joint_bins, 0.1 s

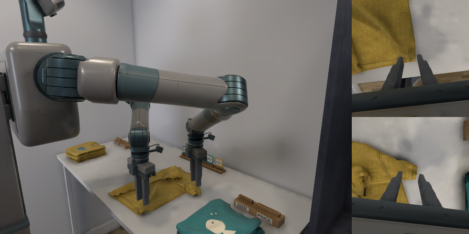R joints 83 36 -116 100 -103 61 -90, 568 -212 69, 0 0 -100, -37 -93 0, 42. L joints 78 -13 -119 105 -110 69 -54, 315 -160 63, -1 0 -100, 0 -100 0, 36. Torso joints 842. Base. Camera -114 -859 582, 64 73 -22, 75 -66 -2

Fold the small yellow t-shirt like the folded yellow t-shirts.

125 127 127 125 126 126 128 84 123 128 127 125 124 130 127 72 128 128 128 128
